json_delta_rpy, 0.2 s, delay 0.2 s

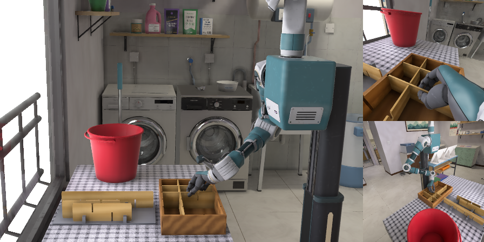R 323 -294 799, 52 -7 -85, 4 -99 11, 0, tips 17 42 122, 21 57 124, 4 55 122, -10 38 59, -21 37 55. Base. Camera 567 1438 1502, -11 -97 -23, -99 11 2

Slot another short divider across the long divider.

{"arm": {"grip": 0.16, "thumb": {"thumb_x": -0.9, "thumb_y": -4.0, "thumb_z": 1.3}, "index": {"index_x": 0.6, "index_y": 2.6, "index_z": 0.4}, "middle": {"middle_x": 0.1, "middle_y": 3.6, "middle_z": 0.9}}}
